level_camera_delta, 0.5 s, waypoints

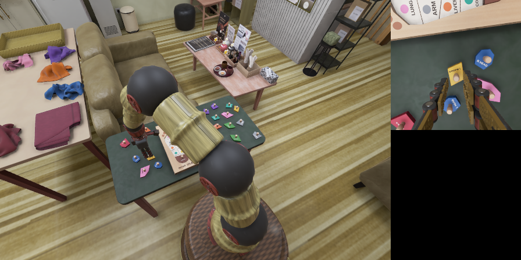R -263 894 457, 1 100 0, 34 0 -94, 28. Base. Camera 966, 0 83 56, 100 0 0

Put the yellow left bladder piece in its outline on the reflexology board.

R499526500500500501500 B500500500
